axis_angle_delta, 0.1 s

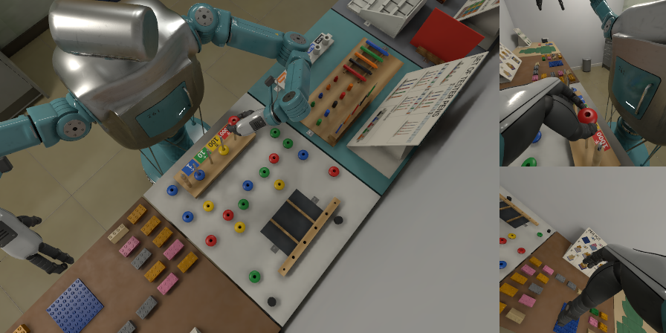R 394 -408 1218, 0 0 -100, 100 0 0, 96, tips 15 -12 123, 21 106 124, 4 106 125. L 364 128 1000, -64 -4 -76, -7 100 0, 19, tips 16 -22 124, 15 -69 125, 7 -44 66. Base. Camera 709 -135 1882, -22 21 -95, 68 73 1

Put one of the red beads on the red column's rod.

left position: 0.0 -0.1 -1.0; rotation: -0.80 0.14 -0.59 0.1; gripper: 0.4; thumb: 0.1 -0.4 -0.1; index: 0.1 0.5 -0.1; middle: 0.0 0.0 0.0
